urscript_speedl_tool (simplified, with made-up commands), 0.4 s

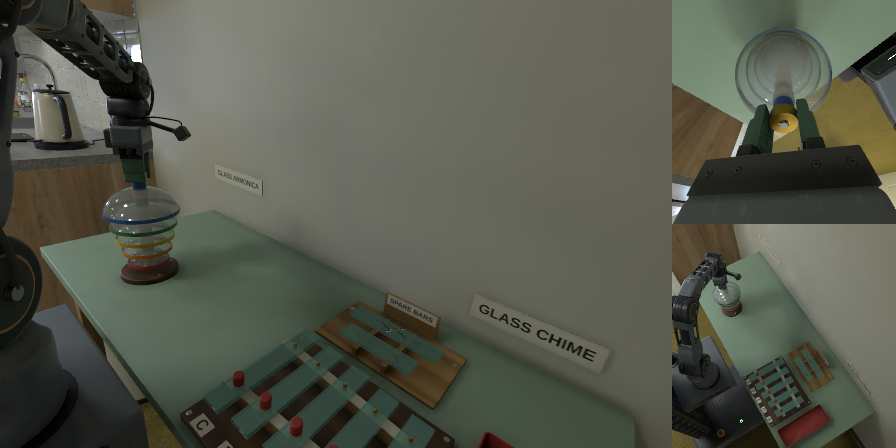R -411 200 712, 0 100 0, 26 0 -97, 31. Camera 439, 3 36 93, 100 -8 0

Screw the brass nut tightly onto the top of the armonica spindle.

speedl(in_tool([0.000, -0.001, -0.002, 0.00, 0.00, 2.02]), a=5)
rq_move(255)
